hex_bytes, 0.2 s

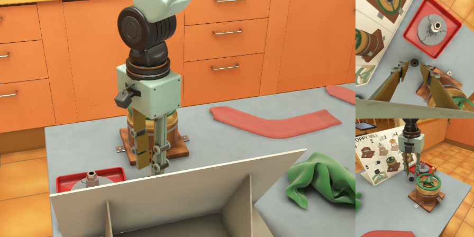R -58 641 817, -1 100 0, -66 0 75, 45. Camera 706, 0 53 85, 100 -1 0

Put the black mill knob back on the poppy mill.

8067FD8168077F5805BDE
